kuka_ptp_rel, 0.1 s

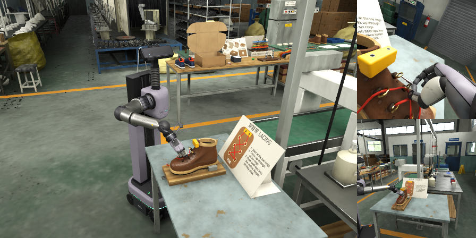R joints 121 66 57 90 -98 -41 67, 615 -303 144, 26 39 -88, 88 -48 5, 0, tips 15 32 91, 16 44 92, 5 37 56, -8 35 50. Torso joints 676. Base. Camera 1419 -1215 968, -62 65 -44, 73 68 -1

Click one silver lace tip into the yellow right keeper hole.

; hold
